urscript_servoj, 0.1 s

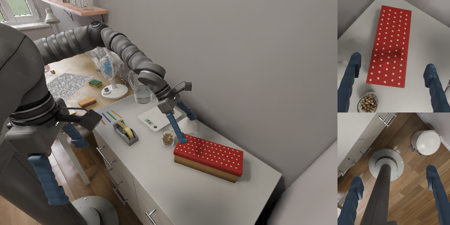R joints 109 54 -76 127 -112 134 -145, 354 -217 315, 0 0 -100, -11 -99 0, 124. L joints 105 18 -110 83 -111 53 26, 701 -25 191, 51 -33 -79, -54 -84 1, 124. Camera 524 -462 657, 16 75 -64, 98 -19 2
servoj([1.8967, 0.9493, -1.3223, 2.2227, -1.9600, 2.3402, -2.5352]) # right
rq_move(0) # right
servoj([1.8266, 0.3168, -1.9213, 1.4525, -1.9449, 0.9181, 0.4616]) # left
rq_move(0) # left

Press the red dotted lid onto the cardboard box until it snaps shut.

halt
